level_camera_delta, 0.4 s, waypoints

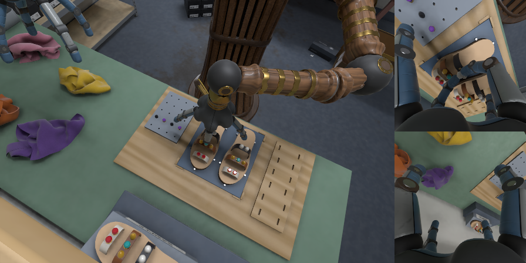R -380 392 442, -3 96 -28, 80 -14 -58, 195, tips 0 -110 179, 109 0 179, 0 109 179, -109 0 179. L 85 629 301, 0 100 0, 26 0 97, 11, tips 0 15 163, 130 0 170, 0 -16 162, -129 0 170. Camera 743, 5 91 42, 100 -6 0

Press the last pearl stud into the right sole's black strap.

R500500500t500500500m500500500 L500510500500500500489t500498499i500500500m500503498r500500500
